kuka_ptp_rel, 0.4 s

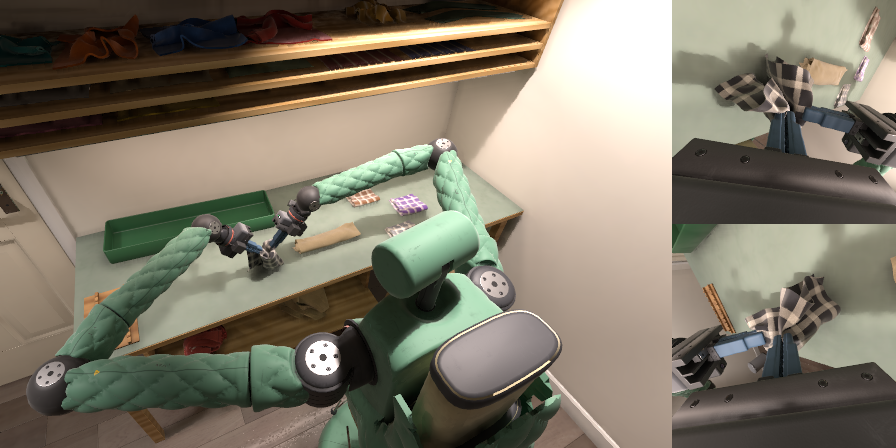R joints 104 27 -101 118 100 -40 -91, 612 176 121, 0 66 -76, -1 -76 -66, 2. L joints 95 72 -92 124 122 -59 -137, 613 235 120, -1 -69 -73, -1 -73 69, 2. Torso joints 457. Base. Camera -263 420 1045, 64 -36 -68, -45 -89 4

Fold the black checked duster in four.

R: PTP_REL {A1 0.79, A2 -0.10, A3 -0.79, A4 0.71, A5 -2.47, A6 0.79, A7 3.91}
R: GRIP(0.7)
L: PTP_REL {A1 -0.64, A2 -2.70, A3 1.25, A4 -3.10, A5 3.13, A6 -7.69, A7 -9.05}
L: GRIP(0.0)
